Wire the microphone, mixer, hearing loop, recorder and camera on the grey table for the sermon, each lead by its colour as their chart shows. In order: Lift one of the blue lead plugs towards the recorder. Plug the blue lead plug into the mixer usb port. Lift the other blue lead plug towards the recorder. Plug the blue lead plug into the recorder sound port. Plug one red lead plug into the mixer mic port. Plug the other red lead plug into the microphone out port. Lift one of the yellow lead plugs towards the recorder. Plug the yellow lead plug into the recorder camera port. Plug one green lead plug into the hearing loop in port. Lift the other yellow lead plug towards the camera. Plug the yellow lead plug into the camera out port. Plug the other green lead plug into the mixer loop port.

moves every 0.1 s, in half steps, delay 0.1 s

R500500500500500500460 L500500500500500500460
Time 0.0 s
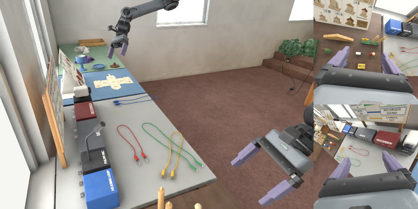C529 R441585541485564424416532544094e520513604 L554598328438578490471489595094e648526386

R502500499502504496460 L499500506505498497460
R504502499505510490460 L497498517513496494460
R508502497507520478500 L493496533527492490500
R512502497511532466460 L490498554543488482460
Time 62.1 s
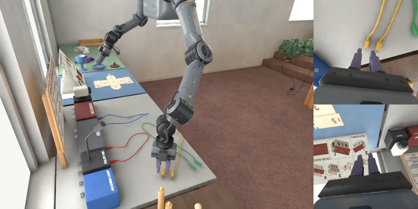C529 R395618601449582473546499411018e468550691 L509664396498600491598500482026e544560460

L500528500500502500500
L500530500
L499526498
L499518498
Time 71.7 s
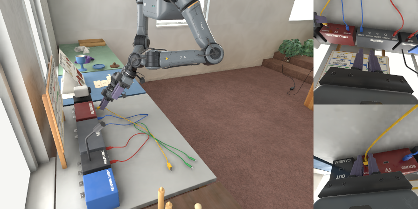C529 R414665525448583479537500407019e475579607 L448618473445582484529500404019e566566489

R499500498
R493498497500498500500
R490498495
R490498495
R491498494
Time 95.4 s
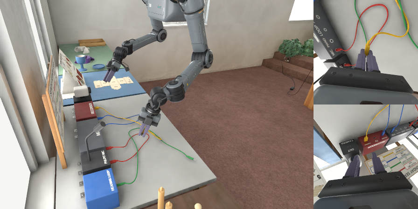C529 R421630548462568437557464426038e505571642 L481652445462593496592537485010e560576505

R534520439480492494500 L406486595495544529500
R534520439479492497500 L408486596495542529500
R536520441479490497500 L408484596497542528500
R534520442480490494500 L408484593497542528500
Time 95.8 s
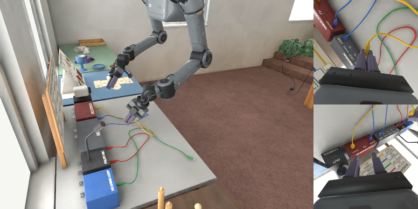C529 R429634534469558425560451437038e505573636 L461649466444582508572553456010e559576508

R533520440480492494500 L409484595495544529500
R534520439481492496500 L411484594495542529500
R533518440481492496500 L423486584498538525500
R529518443482494495500 L434488571497532521500
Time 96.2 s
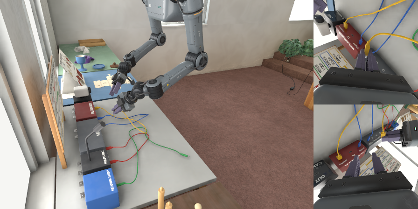C529 R435638523475548416562441448038e503576629 L444646484434571524545563437010e553578506

R523518444486494497500 L453492549497522514500
R515518447489494498500 L471494533498514508500
R506518451 L488498515501508504500
R498518453497498499500
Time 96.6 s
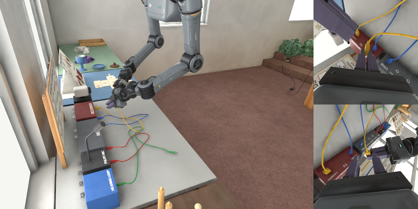C529 R440642509480538410563434458038e499579621 L432644497431564535525566429010e546579503

R495518460 L502500499
R494514468
R495510477
R496506486500502500462
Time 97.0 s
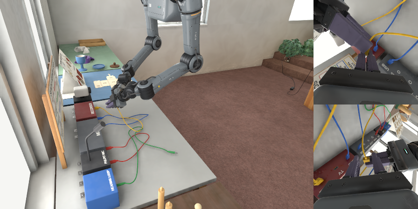C529 R439646500481537409563434459038e495580613 L432644497431563536524567429010e546579503

R498504494
L500500500
hold
hold
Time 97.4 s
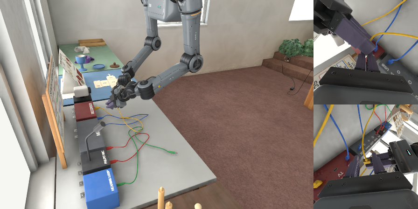C529 R439647499480537409563434459033e494580611 L432644497431563536524567429010e546579503

hold
hold
R498500501
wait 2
L502500499500500500510
L502500499500500500509
hold
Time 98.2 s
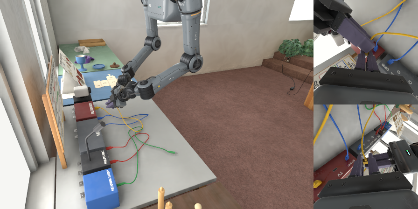C529 R439646499480537409563434459019e494580611 L432644497431563536524567429010e546579503

hold
hold
hold
L502496499
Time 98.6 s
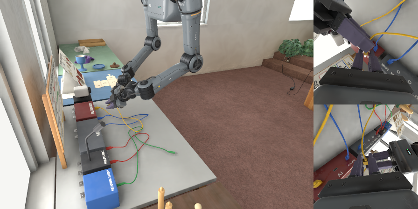C529 R439647499480538409563434459019e494580611 L432644497431563536524567429020e546579503

L508492495
R499500503502500499500 L518484488497500499500
R497502507504500499500 L529474479494500499500e525494505
R490506521510504501500 L536464464489500498500
